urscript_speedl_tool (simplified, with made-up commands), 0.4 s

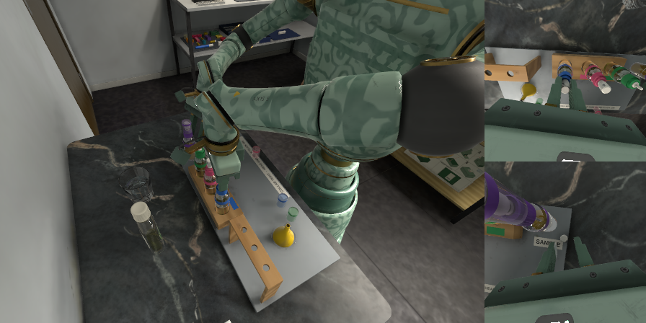R -126 550 617, -24 93 -28, -76 0 65, 35. L -23 451 343, 0 100 0, -32 0 95, 15. Base. Camera 607, 4 74 67, 100 -6 0

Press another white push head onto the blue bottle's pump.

right: speedl(in_tool([0.000, 0.000, 0.000, 0.00, 0.00, 0.00]), a=5)
right: rq_move(175)
left: speedl(in_tool([-0.001, 0.001, -0.032, 0.00, 0.00, 0.00]), a=5)
left: rq_move(237)
set_base([0.000, 0.000, 0.000])
